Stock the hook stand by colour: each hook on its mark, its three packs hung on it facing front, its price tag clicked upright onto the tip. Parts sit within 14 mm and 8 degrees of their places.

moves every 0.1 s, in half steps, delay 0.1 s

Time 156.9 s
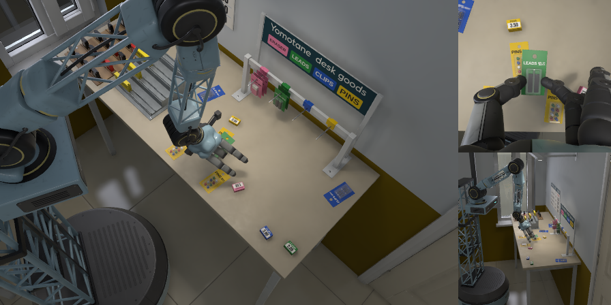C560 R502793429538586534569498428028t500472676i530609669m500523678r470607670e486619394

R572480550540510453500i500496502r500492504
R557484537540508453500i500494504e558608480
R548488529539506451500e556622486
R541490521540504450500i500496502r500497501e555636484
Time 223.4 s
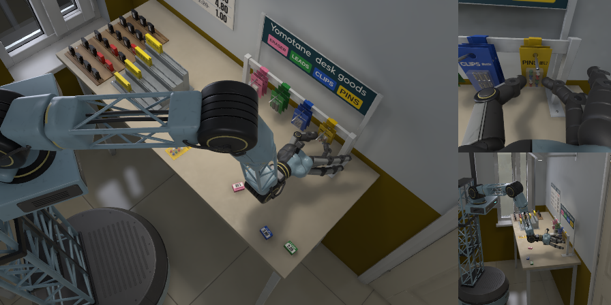C560 R586780426573516566567501426030t500472676i530606671m500525678r470605671e505659362

Rt500499500m500501500
Rt500498500i500499500m500501500
Rt500496500m500503500
hold
Rt500498500i500509494m500503500r500509495
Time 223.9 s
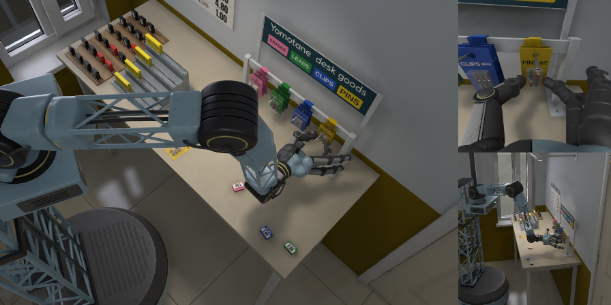C560 R586780426573516566567501426034t500470676i530605672m500527678r470605671e505659362

Ri500514491r500512493
R495500497t500499500i500515490m500503500r500513491e499496504
R484500484t500496500i500512491m500505500r500511491e500498497
R474500477i500507494r500508493e498494489
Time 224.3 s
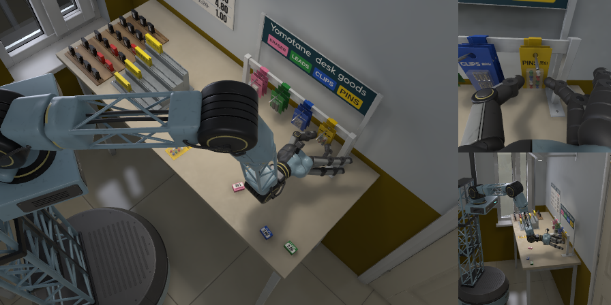C560 R586780426573516566567501426039t500468676i530614665m500529678r470614666e505658362

R472500473r500506495e498494486
R480500479i500503497
Rr500502499
hold
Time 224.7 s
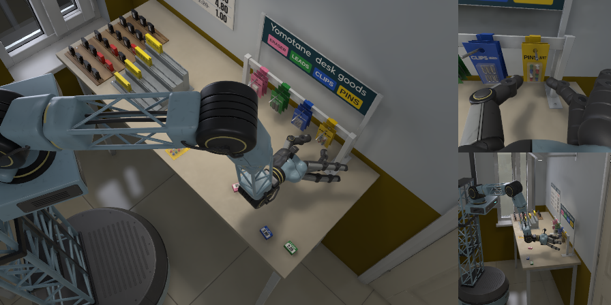C560 R581780421573516566567501426047t500464676i530622660m500534678r470624658e505657360

Ri500504496
hold
R494498498499500502500t500502499i500503497m500497499
R481494496497500508500t500505499i500501499m500493498r500498501
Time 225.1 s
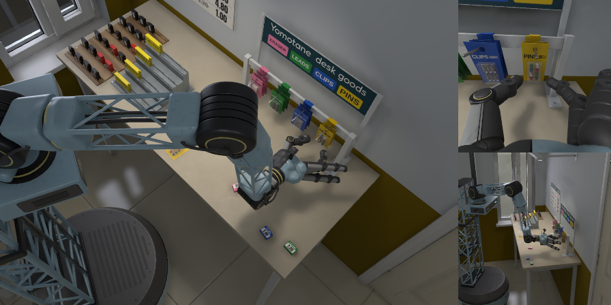C560 R580780421573516566567501426047t500464676i530622659m500534678r470625657e505657360

R466490493493500517500t500501500i500503497m500498500r500500499
R450488492490502525500t500504499i500502498m500495499r500499500
R435486491487502532500t500499500i500505496m500502501r500502498
R419486490484500540500
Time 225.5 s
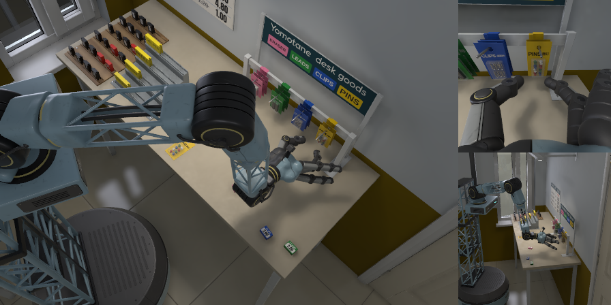C560 R576779420572524566567504426041t500466676i530621661m500530677r470623658e502648361

R404488491480500547500m500503501
R387492497473500552500i500501498
R377498505471500555500e439388545
R374504512470498554500
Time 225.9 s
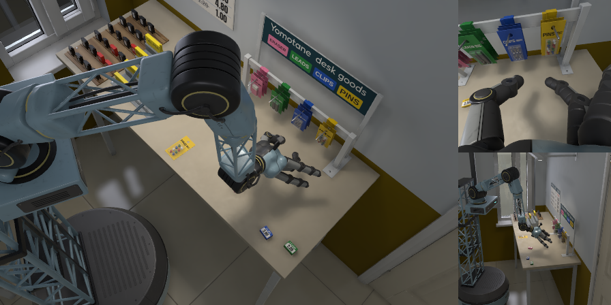C560 R555778418560554559562515423042t500466675i530625657m500532678r470625656e494627364

R374514517468496553500
R378520522465494551500i500500501
R379524528463494550500
R381526531462492547500i500500501
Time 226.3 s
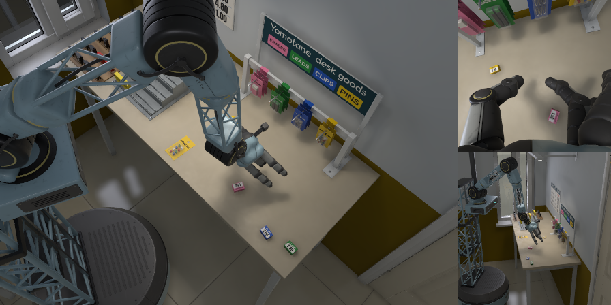C560 R532780420538579547557520420043t500466675i530624657m500532678r470625656e484611373

R379530533462490544500
R382532533461488541500
R380534536458486539500e522532535
R380534536457486538500e526542557
